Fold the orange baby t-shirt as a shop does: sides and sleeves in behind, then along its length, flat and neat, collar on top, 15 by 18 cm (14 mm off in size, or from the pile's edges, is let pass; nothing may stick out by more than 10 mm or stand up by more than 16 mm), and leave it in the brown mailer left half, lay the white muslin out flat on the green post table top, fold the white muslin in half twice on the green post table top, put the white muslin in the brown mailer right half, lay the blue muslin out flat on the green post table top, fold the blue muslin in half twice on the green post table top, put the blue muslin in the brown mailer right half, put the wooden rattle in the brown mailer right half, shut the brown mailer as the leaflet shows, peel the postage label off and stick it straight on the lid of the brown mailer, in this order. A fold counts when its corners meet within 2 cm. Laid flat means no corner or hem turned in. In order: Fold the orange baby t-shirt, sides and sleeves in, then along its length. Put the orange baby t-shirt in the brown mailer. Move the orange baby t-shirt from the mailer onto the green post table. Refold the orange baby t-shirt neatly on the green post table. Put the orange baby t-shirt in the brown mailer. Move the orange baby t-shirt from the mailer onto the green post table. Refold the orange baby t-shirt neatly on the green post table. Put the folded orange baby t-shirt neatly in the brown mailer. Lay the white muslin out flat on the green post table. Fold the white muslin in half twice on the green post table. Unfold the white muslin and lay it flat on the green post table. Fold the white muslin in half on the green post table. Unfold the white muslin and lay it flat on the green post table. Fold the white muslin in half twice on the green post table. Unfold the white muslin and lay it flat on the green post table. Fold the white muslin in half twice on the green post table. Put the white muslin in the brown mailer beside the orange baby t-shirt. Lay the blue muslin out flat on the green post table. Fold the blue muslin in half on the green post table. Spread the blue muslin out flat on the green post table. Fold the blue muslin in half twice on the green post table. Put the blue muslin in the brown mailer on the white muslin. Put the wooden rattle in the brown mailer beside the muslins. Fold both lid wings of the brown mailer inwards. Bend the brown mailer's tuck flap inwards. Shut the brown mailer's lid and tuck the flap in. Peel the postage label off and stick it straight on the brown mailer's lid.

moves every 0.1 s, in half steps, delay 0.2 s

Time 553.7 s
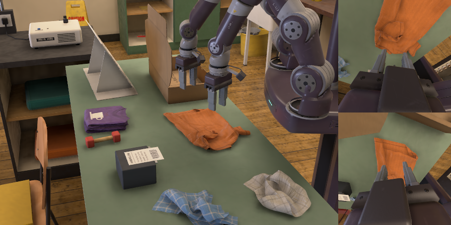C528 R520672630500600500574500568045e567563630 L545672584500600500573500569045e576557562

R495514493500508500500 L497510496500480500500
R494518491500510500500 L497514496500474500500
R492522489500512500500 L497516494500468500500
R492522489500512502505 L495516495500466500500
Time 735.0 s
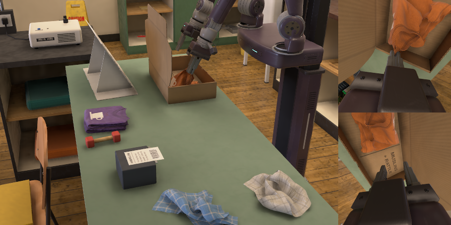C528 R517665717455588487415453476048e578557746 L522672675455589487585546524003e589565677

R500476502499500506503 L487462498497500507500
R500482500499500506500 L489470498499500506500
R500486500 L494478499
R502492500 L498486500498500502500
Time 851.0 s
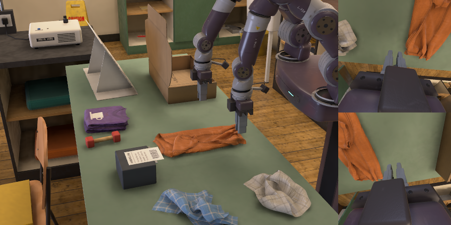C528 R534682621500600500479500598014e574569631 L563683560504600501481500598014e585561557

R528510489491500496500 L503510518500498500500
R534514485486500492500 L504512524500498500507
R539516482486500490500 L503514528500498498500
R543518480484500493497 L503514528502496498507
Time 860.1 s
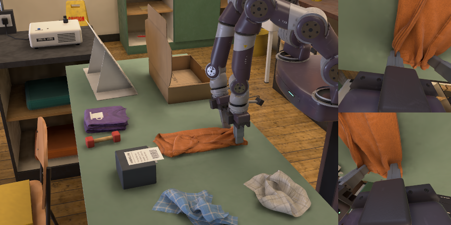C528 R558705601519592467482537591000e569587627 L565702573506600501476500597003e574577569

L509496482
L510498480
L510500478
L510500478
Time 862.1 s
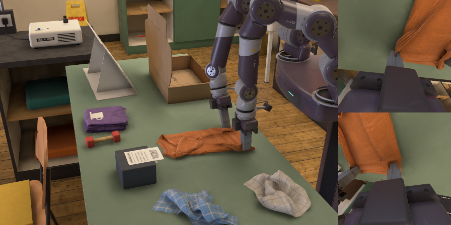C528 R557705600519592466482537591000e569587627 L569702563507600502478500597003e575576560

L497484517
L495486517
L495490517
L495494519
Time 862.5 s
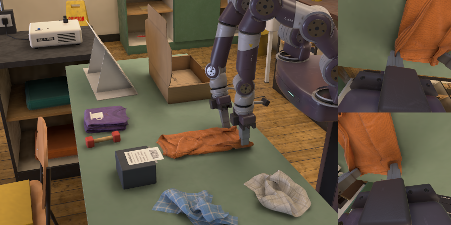C528 R558705600519592467482537591000e569587627 L568699566507600501478500597003e575573563

L496500521
L494504522
L494508520
L497510517
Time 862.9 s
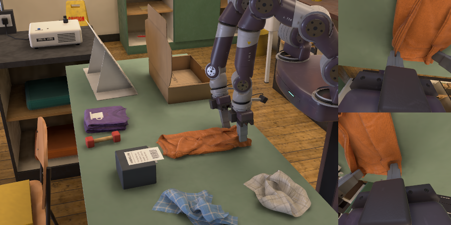C528 R558705600519592467482537591000e569587627 L566699571508600501478500597003e576574567

L497512517
L497514515
L500514508
L499514506
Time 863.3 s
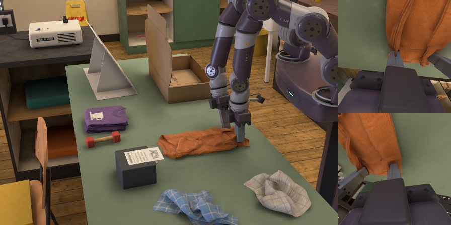C528 R557705600519592467482537591000e569587627 L566702575508600501477501597003e574577570

L499512504
L500508502500500500511
L499504506
L498502511500500502512
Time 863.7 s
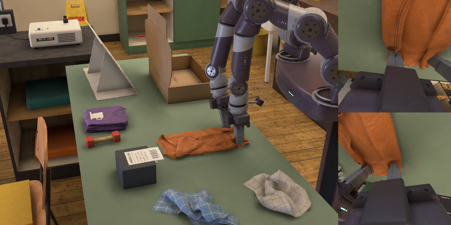C528 R558705600519592467482537591000e569587627 L565704576508600501478500597014e573579571

L498498513
L498498513500500500506
L500498510
L499496506
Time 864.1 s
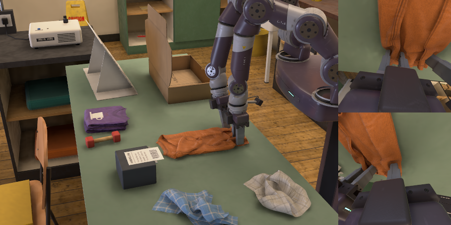C528 R558705600519592466482537591000e569587627 L565705578507600501478500597032e573580573

L500484502
L500470502
L500454500
L500448500
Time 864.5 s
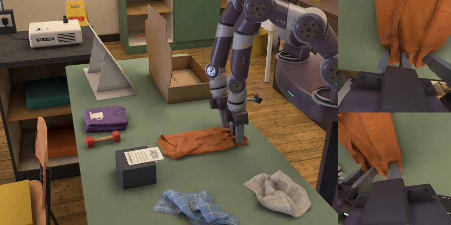C528 R557705600519592466482537591000e569587627 L564701579507600501478500597032e575577573

L502466500
L502488500
hold
hold
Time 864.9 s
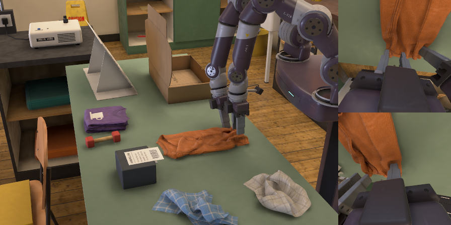C528 R558705600519592466482537591000e569587627 L564694579507600501478500597032e579571572

hold
hold
L499490486500500500496
L495482472500500502491
L494480469
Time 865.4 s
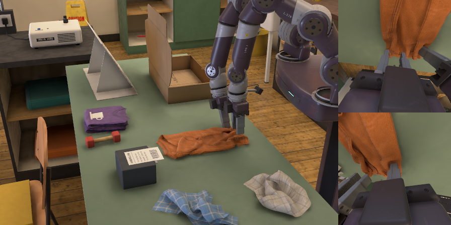C528 R557705600519592466482537591000e569587627 L564694579508600501478500597032e579570570

L496482466500500500496
L496480466
L496480468498500500495
L496480468498500502500
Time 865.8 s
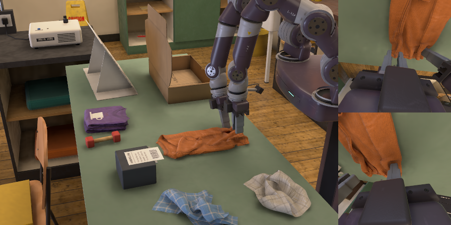C528 R557705600519592466482537591000e569587627 L563690571507600502478500597019e580566564

L496482470
L497490482
hold
L500498500
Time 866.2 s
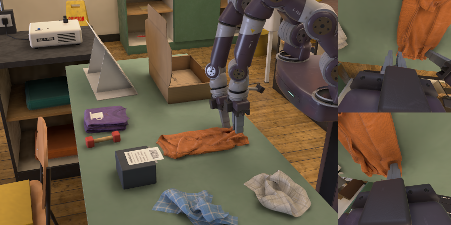C528 R557705600519592467482537591000e569587627 L562686565506600502478500597014e582564560

hold
hold
hold
L505506505500500500497
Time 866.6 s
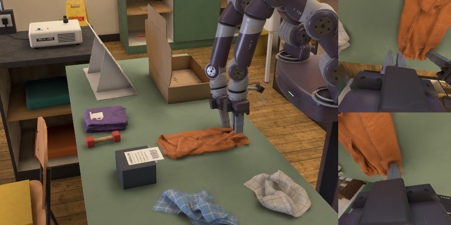C528 R557705600519592467482537591000e569587627 L561686564506600501478500597014e582564560

L507514513500500500495
L508520519
L511524524
L513528526500500498500
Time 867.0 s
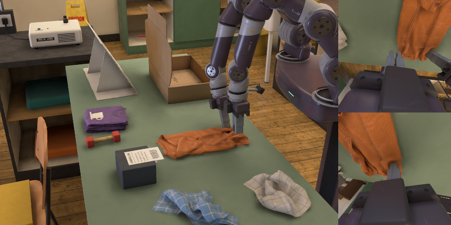C528 R557705600519592467482537591000e569587627 L562689567506600501478500597008e581566562

L513530526502500498492
L512534520
L510534512
L507534507
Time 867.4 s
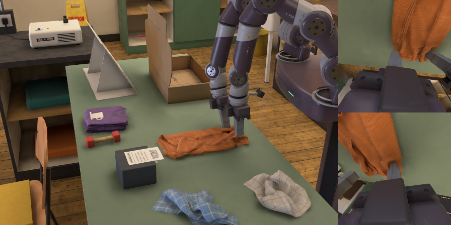C528 R557705600519592467482537591000e569587627 L565696572507600501478500597000e577572567

L507532503
L504526501500500500500
L504520501
L504510497
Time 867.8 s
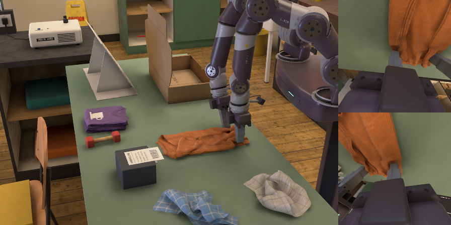C528 R557705600519592467482537591000e569587627 L566703573508600501478500597000e574578569

L505502493
L506498491
L506498491
L505498493
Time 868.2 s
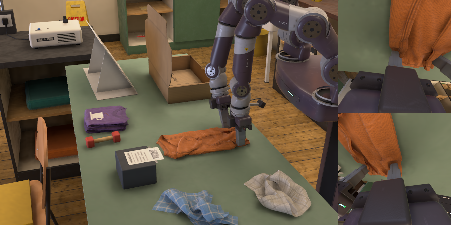C528 R557705600519592466482537591000e569587627 L567705572507600502478500597000e573579568

L504496497
L502480498
L502464498
L504468501
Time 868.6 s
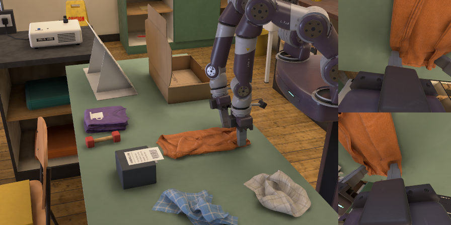C528 R557705600519592467482537591000e569587627 L567703571507600502478500597000e574577567

L505482505
L503488507
L504492509
L503512514
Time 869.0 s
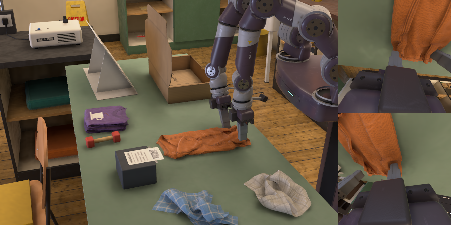C528 R557705600519592467482537591000e569587627 L568698572507600502477500597000e577573567

L499530516
L497532515
L498524511
L499512506
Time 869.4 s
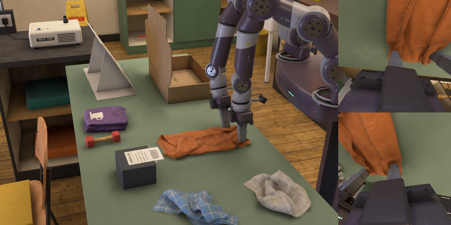C528 R557705600519592467482537591000e569587627 L567703575508600501478500597000e575578571

L500498502
L502476500
L498460498
L486468490
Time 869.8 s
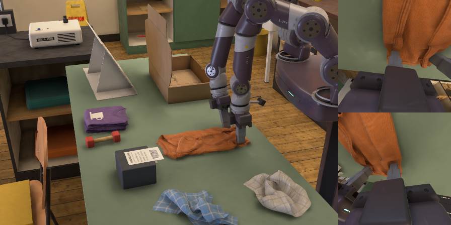C528 R557705600519592467482537591000e569587627 L567702576507600502478500597000e575577571

L474484480500500502500
L465492476
L467496478498500502500
L480514494
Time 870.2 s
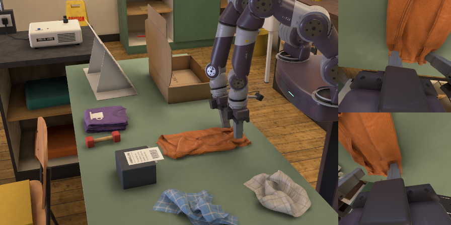C528 R557705600519592466482537591000e569587627 L562697572507600502478499597000e575574567

L492532512
L497532515
L500524510
L501512506
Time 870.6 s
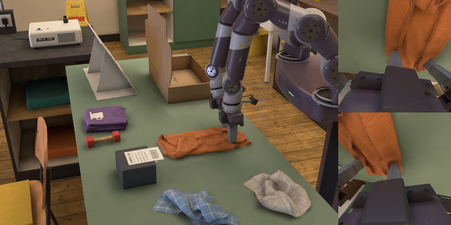C528 R557705600519592467482537591000e570587627 L558703573506600501478500597000e572579568

L500498502
L502478500
L500462498
L486468488
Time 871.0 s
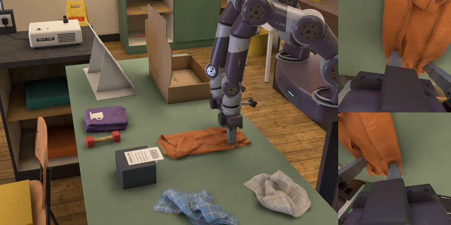C528 R557705600519592467482537591000e570587627 L558702574506600501478500597000e572578568

L474484479500500502500
L467494474
L469498475498500502500
L482514491
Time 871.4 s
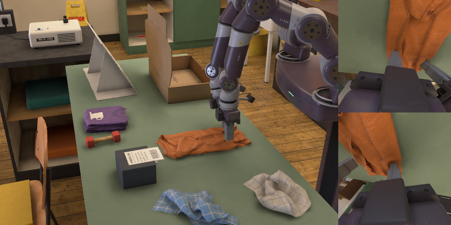C528 R557705600519592466482537591000e569587627 L553698570505600502478500597000e573575564

L491528506
L498530511
L500522508
L501512504
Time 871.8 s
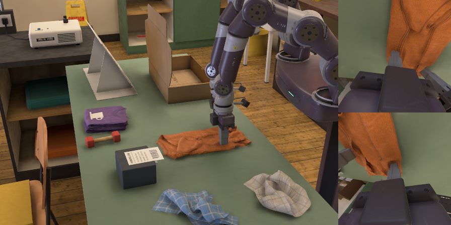C528 R557705600519592467482537591000e570587627 L550703569504600501478500597000e570580565

hold
L502498502
hold
hold
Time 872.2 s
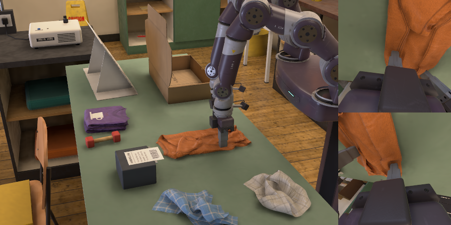C528 R557705600519592467482537591000e570587627 L550704570504600501478500597000e569582565

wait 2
L500478500
L498460498
L484468493500500502500
L471486485498500502500
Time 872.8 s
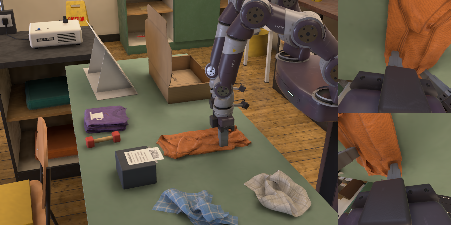C528 R557705600519592467482537591000e570587627 L550701570504600501478500597000e571578565

L462494481499500504500
L464498480499500504500
L480514492498500502500
L494528503
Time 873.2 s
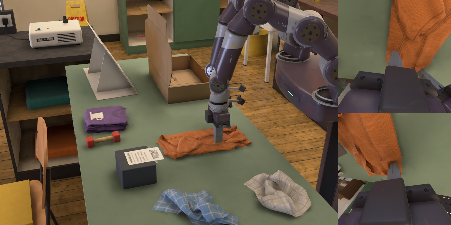C528 R557705600519592467482537591000e570587627 L543698567502600500478500597000e570578562

L499528506
L501520504
L501510504
L500498502
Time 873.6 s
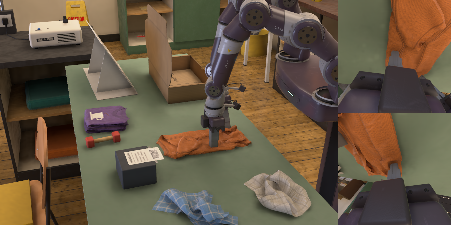C528 R557705600519592467482537591000e570586627 L541704567501600500478501597000e567583563

L502478500
R502500500 L502460498
R502494502504500501500 L504460489
R503486504507500503500 L506466478
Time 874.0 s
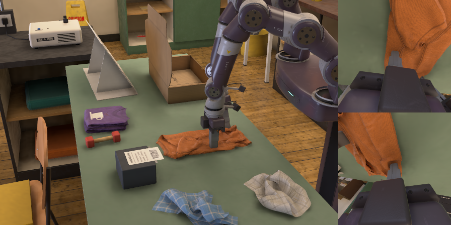C528 R557705600519592467482537591000e570586627 L541701567501600500478500597000e569580562

R502480502509500504500 L507468472
R505478503509500504500 L509468472
R503478504509500504500 L509470474
R503480504509500502500 L507470474
